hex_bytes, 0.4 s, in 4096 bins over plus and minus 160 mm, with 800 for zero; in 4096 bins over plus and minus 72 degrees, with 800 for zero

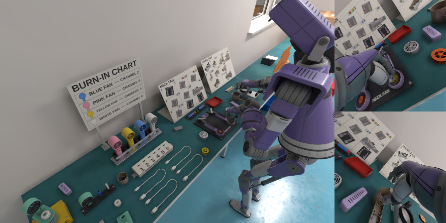R 543 785 1131, -22 92 32, -69 -38 62, 50, tips 15 14 124, 24 80 125, 6 80 125, -10 40 66. L 417 855 888, 0 100 0, 67 0 -74, 0, tips 16 -41 123, 23 -53 124, 6 -53 124, -10 -40 65. Base. Camera 899, -3 65 76, 100 5 0

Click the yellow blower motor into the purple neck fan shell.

8008008008008008007928008008008008008008008008008008008007FC80289F800800800EF77EF89F84080C7C081D8007BB822800806827800800800
